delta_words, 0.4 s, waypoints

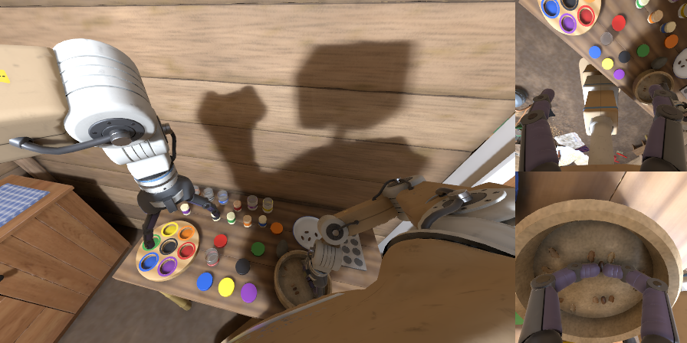R 187 718 195, 0 100 0, 30 0 -95, 3, tips 0 -10 130, 0 9 130. L -165 355 205, 0 100 0, 85 0 53, 126, tips 0 75 146, 0 -74 147. Base. Head -32 42. Camera 746, 0 67 74, 100 0 0

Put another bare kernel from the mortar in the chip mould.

R right 10 away 3 close 3t500503498i500494497 L right 0 tipaway 0 B500500500
